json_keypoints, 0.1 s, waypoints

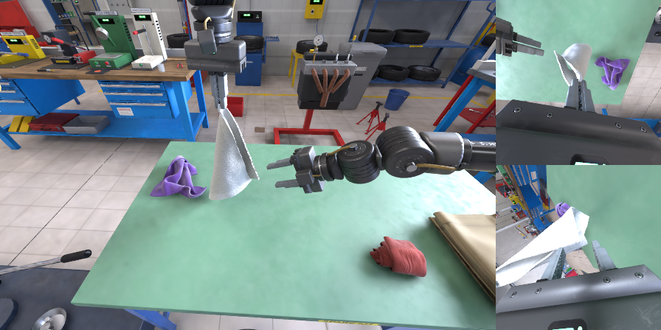R 516 -81 998, 33 78 -53, -35 -42 -84, 51. L 558 62 1196, 0 0 -100, 22 97 0, 2. Base. Head 0 42. Camera 134 0 1381, 74 0 -67, 0 -100 0
{"right": {"points": [476.4, -174.1, 1061.7, 528.8, -65.6, 1027.8, 503.7, -95.6, 968.1]}, "left": {"points": [558.4, 62.1, 1316.0, 560.9, 73.1, 1196.0, 555.8, 51.2, 1196.0]}, "base": [0.0, 0.0, 0.000], "head": [-0.001, 0.732]}

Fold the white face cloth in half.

{"right": {"points": [477.3, -172.8, 1063.8, 535.7, -68.2, 1027.4, 497.2, -90.5, 971.7]}, "left": {"points": [558.9, 61.4, 1316.0, 561.1, 71.1, 1196.0, 556.5, 51.7, 1196.1]}, "base": [-0.1, 0.0, 0.000]}
